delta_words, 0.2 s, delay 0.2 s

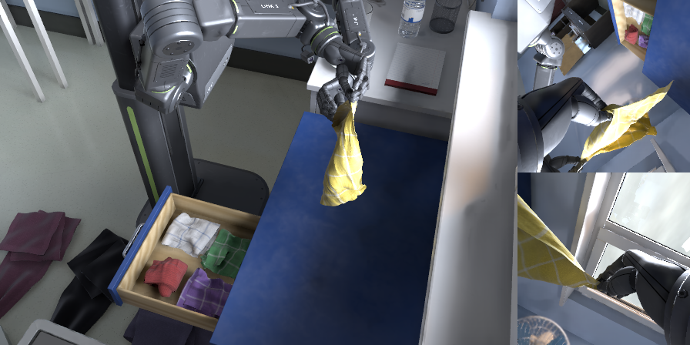R 164 678 745, -7 37 -93, 100 0 -7, 0, tips 11 39 104, 19 43 106, 2 38 106, -10 38 102, -24 39 92. L 156 848 864, 10 11 -99, 99 -8 9, 0, tips 11 -34 105, 15 -41 105, 3 -40 105, -11 -38 102, -23 -40 92. Base. Camera 1217, -2 77 64, 100 3 0

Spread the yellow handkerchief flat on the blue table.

R right 0 open 1t504520490i497486494m502494496r500500500l500501500 L down 10 near 17 tipaway 2 ccw 1 open 1t504477490i502512495m501505497r500500500l501501500 B500500500
